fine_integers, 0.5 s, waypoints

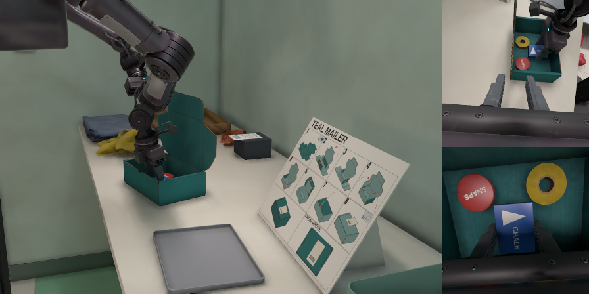R 396 -23 32, 20 0 -98, 0 -100 0, 54. L 489 179 217, -1 -74 -67, -100 0 1, 32. Base. Camera -248 -1268 535, 56 78 -27, 82 -58 1
39619,-2254,3206,31212,-17,3230,5436,48921,17861,21687,17225,-17269,7589,3171,0,0,0

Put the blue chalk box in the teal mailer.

39653,-2353,2028,31207,-16,3214,6736,48885,17926,21702,17235,-17281,7584,3171,1,-18,0
